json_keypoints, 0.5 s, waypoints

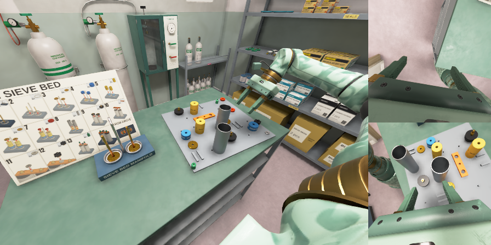R 410 -523 151, 16 57 -81, 96 -28 0, 64. L 409 406 232, 0 0 -100, 0 -100 0, 110. Base. Head -34 40. Camera 162 -48 459, 63 -43 -65, -56 -83 0
{"right": {"points": [390.5, -590.6, 247.7, 370.1, -510.9, 150.8, 450.4, -534.2, 150.8]}, "left": {"points": [408.9, 406.5, 352.5, 408.9, 341.4, 232.5, 408.8, 471.4, 232.4]}, "base": [0.0, 0.0, 0.000], "head": [-0.598, 0.701]}

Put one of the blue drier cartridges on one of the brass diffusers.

{"right": {"points": [360.4, -674.8, 161.9, 333.1, -595.6, 66.4, 415.0, -611.9, 66.0]}, "left": {"points": [409.4, 406.5, 352.3, 409.3, 341.5, 232.3, 409.2, 471.5, 232.3]}, "base": [0.0, 0.1, 0.000], "head": [-0.596, 0.701]}
